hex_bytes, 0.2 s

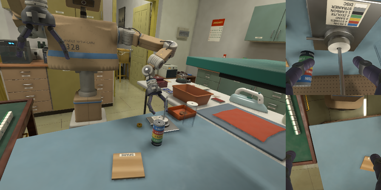R -351 72 527, 0 100 0, 95 0 33, 126, tips 0 -74 146, 0 74 147. L 121 340 684, 32 76 -56, 87 0 49, 66, tips 0 42 146, 0 -41 146. Base. Camera 425, 3 35 94, 100 -8 0

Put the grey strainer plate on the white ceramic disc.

80580080080080080000080080080080080080082B6E36728447CC848792800800800800800800800800800
